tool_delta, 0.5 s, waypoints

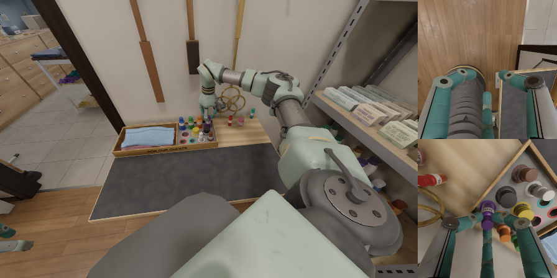R -3 453 600, -1 100 7, -95 1 -30, 20, tips 0 -18 147, 15 9 147, -16 9 146. L -457 400 41, -11 98 14, -58 -18 79, 48, tips 0 32 147, 27 -16 147, -28 -16 147. Base. Head -36 46. Camera 545, 0 72 69, 100 0 0

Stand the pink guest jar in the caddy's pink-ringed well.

R500500500500500500512t500494500i506503500m495502501 L500499500500500500501t500500500i500500500m501502500 B500500500
